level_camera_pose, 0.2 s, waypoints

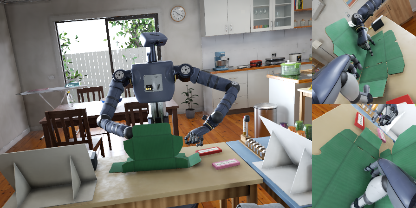R -79 645 1373, 1 100 -1, 99 -2 -10, 66, tips 15 -11 123, 15 96 126, 7 45 65, -10 42 58, -21 41 52. L 162 581 1410, -30 95 -12, 89 32 33, 29, tips 16 -17 107, 16 -78 107, 6 -44 74, -10 -40 66, -21 -39 59. Base. Camera 659, -2 21 98, 100 9 0
R480661593501600499599498490066t500500500i500500500m500500500r500500500l500500500 L540645603470595488589532533029t500500500i500500500m500500500r500500500l500500500 B500500500

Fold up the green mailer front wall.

R479666594500600500599500489050t500510502i500498500r499500500 L533645610477597487584526547029l500500499
